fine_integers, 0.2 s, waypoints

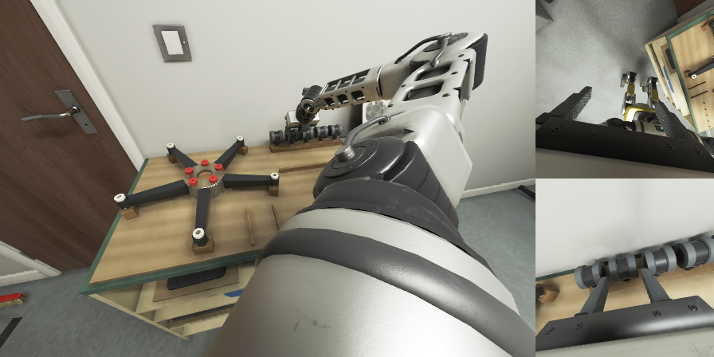R 325 -715 105, 41 -46 -78, -75 -66 0, 57. L 295 235 485, 0 0 -100, 0 -100 0, 110. Base. Head -60 42. Camera 82 -72 449, 37 -64 -67, -87 -50 0
32469,-71538,10490,24983,-11231,8694,5670,29511,23483,48504,31413,23,-10,11000,0,0,0,-10477,7318

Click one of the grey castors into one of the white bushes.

32705,-71699,10070,24939,-11184,8694,5670,29506,23461,48519,31414,23,-12,11000,-1,1,1,-10460,7320
